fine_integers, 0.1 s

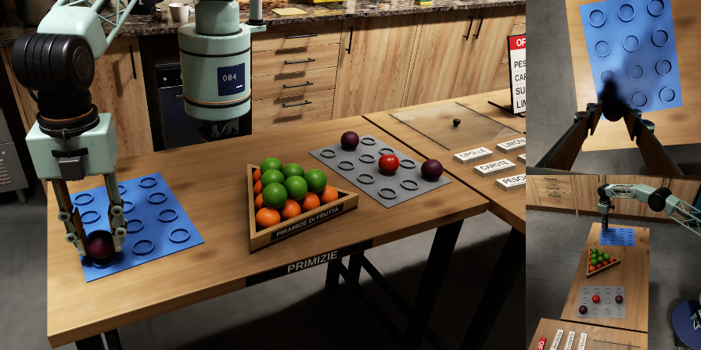R 872 -710 62, 1 0 -100, 37 93 0, 51. Base. Camera 1545 -789 591, -70 47 -53, 55 84 2
87232,-70955,6175,5985,30773,24,5074,0,0,0

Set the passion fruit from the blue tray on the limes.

87640,-68069,9175,5985,30796,31,4919,10,22,1
